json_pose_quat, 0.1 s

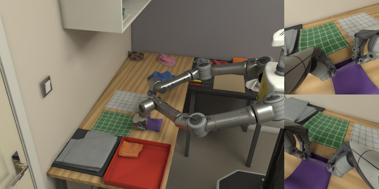R 800 -40 27, -35 36 -86, 93 1 -37, 0, tips 17 41 133, 25 52 135, 7 51 136, -11 48 130. L 798 60 26, -34 -36 -87, -93 0 37, 0, tips 17 -41 135, 24 -53 135, 9 -55 137, -11 -49 129. Base. Camera 438 1518 1195, 21 -82 -53, -97 -25 0
{"right": {"position": [0.800, -0.040, 0.027], "rotation": [0.260, -0.703, -0.662, 0.005], "gripper": 0.000, "thumb": [0.017, 0.041, 0.133], "index": [0.025, 0.052, 0.135], "middle": [0.007, 0.051, 0.136], "ring": [-0.011, 0.048, 0.130]}, "left": {"position": [0.798, 0.060, 0.026], "rotation": [0.258, 0.708, -0.657, -0.003], "gripper": 0.000, "thumb": [0.017, -0.041, 0.135], "index": [0.024, -0.053, 0.135], "middle": [0.009, -0.055, 0.137], "ring": [-0.011, -0.049, 0.129]}, "base": [0.000, 0.000, 0.000]}

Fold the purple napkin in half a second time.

{"right": {"position": [0.801, -0.040, 0.027], "rotation": [0.253, -0.703, -0.664, 0.000], "thumb": [0.019, 0.061, 0.125], "index": [0.021, 0.039, 0.129], "middle": [0.006, 0.045, 0.132], "ring": [-0.011, 0.050, 0.130]}, "left": {"position": [0.799, 0.061, 0.026], "rotation": [0.255, 0.708, -0.658, -0.001], "thumb": [0.020, -0.068, 0.123], "index": [0.021, -0.038, 0.128], "middle": [0.006, -0.046, 0.131], "ring": [-0.011, -0.052, 0.130]}}
